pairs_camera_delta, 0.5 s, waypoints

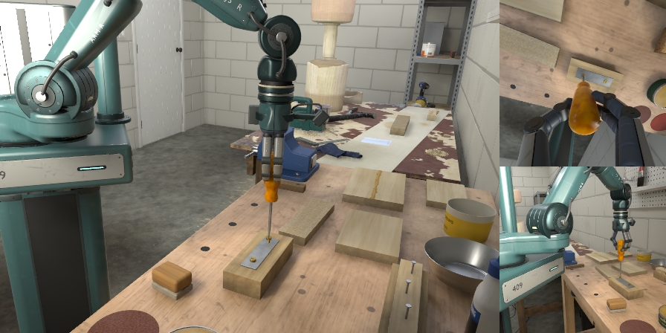R 40 9 695, -3 95 32, -8 32 -94, 19, tips 0 -17 121, 10 18 122, -10 15 122. Camera 417, 3 -94 -33

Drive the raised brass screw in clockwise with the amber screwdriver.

position x=-2 y=-9 z=-1 rotation rx=+0.7 ry=-17.0 rz=-5.6 grip=-15 thumb thumb_x=+0 thumb_y=+23 thumb_z=-12 index index_x=+0 index_y=-20 index_z=-8 middle middle_x=+0 middle_y=-17 middle_z=-7
